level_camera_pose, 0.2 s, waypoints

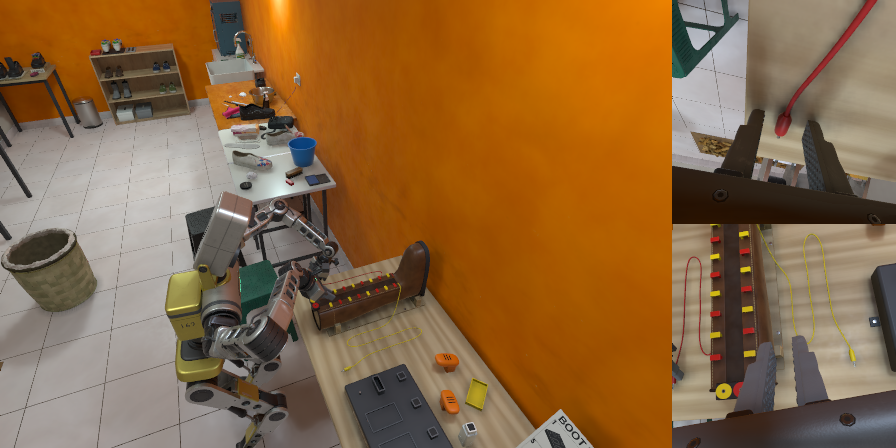R -37 987 871, 56 79 27, 44 0 -90, 16. L -139 1268 1182, -47 87 -17, 35 1 -94, 34. Base. Camera 1286, -1 61 79, 100 1 0
R491747468556579527544500410016 L465817546453587483535501406034 B500500500

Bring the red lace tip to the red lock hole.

L465817546453587483535500406000
